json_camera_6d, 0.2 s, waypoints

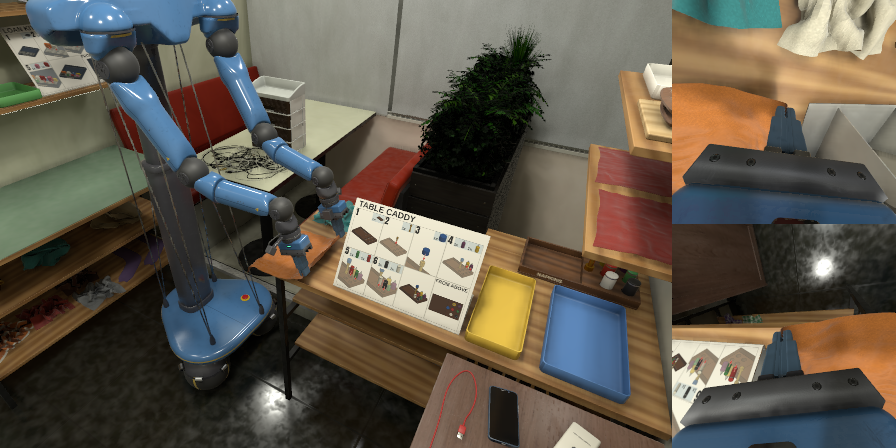R -102 151 1285, 28 88 39, -83 2 55, 2. L 16 34 1465, 28 88 39, 83 -2 -56, 2. Base. Camera 915, 2 -83 -56
{"right": {"position": [-0.102, 0.151, 1.285], "rotation": [-0.477, 0.483, -0.734, -0.832, 0.022, 0.555], "gripper": 0.002}, "left": {"position": [0.016, 0.034, 1.465], "rotation": [0.482, -0.478, 0.734, 0.830, -0.019, -0.558], "gripper": 0.002}, "base": [0.000, 0.000, 0.000]}

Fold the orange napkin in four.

{"right": {"position": [-0.089, 0.158, 1.281], "rotation": [-0.477, 0.484, -0.734, -0.830, 0.027, 0.557], "gripper": 0.000}, "left": {"position": [0.030, 0.040, 1.461], "rotation": [0.483, -0.480, 0.732, 0.826, -0.028, -0.563], "gripper": 0.000}, "base": [0.000, 0.000, -0.001]}
